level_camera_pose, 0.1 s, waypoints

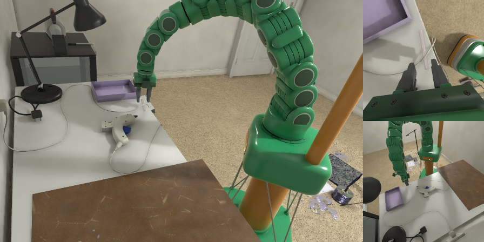R -93 577 1032, 0 100 1, 97 0 26, 36. Camera 1388, 8 54 84, 99 -15 0
R477644508500600501597500526036

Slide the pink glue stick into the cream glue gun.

R479649506500600501596500526036
